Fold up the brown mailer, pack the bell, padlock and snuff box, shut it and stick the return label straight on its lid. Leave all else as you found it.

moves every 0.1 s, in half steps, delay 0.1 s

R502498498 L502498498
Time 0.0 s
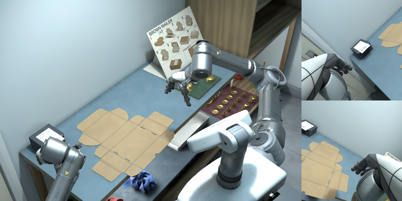C540 R521749552500600500437500578104t509490633i525612635m507613635r489613631e615731552 L401773477500600500563500422104t509510633i525388635m506387635r489387631e407767381

B499497502
B497488505
L502498498 B493476511
B490464516
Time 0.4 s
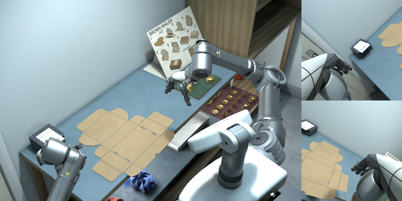C540 R522749553501600500436500577104t509490633i525612635m507613635r489613631e618731554 L403774476501600500564499423104t509510633i525388635m506387635r489387631e412767381

B487454521
B486445524
B484439528
B484436529
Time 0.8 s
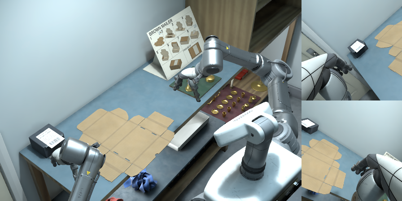C540 R534749560500600500431500572104t509490633i525612635m507613635r489613631e628731567 L420773476500600500569500428104t509510633i525388635m506387635r489387631e435767380

B483436529
B484437528
B485441527
B486448524
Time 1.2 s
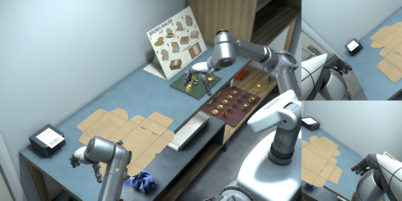C540 R546749569500600500425500567104t509490633i525612635m507613635r489613631e638731584 L440773476500600500575500433104t509510633i525388635m506387635r489387631e462767382

B488457519
B491468514
B495480509
hold
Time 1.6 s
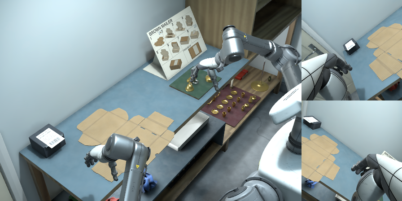C540 R552749575500600500422500563104t509490633i525612635m507613635r489613631e643731594 L450773477500600500578500437104t509510633i525388635m506387635r489387631e476767383

hold
hold
hold
hold
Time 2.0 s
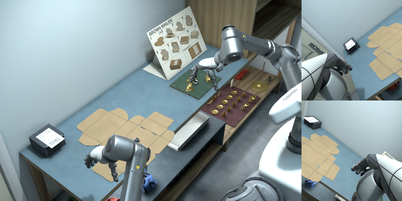C540 R551749574500600500422500563104t509490633i525612635m507613635r489613631e644731594 L449773476500600500578500437104t509510633i525388635m506387635r489387631e476767384

hold
hold
hold
hold
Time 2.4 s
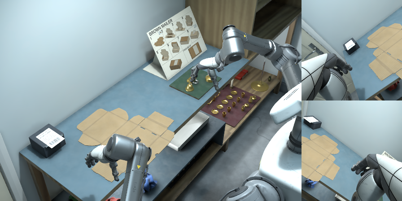C540 R551749574500600500422500563104t509490633i525612635m507613635r489613631e644731594 L450773476500600500578500437104t509510633i525388635m506387635r489387631e476767384

hold
hold
R502504498 L502504498
R502518498e498520500 L502518498e499520504
R502534498e496540499 L502534498e499538504
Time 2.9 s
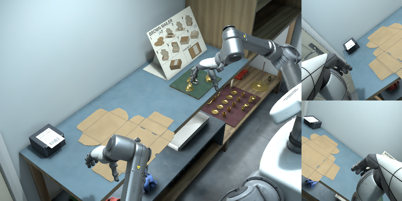C540 R552750574500600500422500563104t509490633i525612635m507613635r489613631e644732594 L450775476500600500578500437104t509510633i525388635m506387635r489387631e476769383

R500548498e496550499 L500548500e499548504
R500550500e498550500 L500550500e502548502
R502548498e500548500 L502548498e502546500
R502536498e498542500 L503536496e500540502
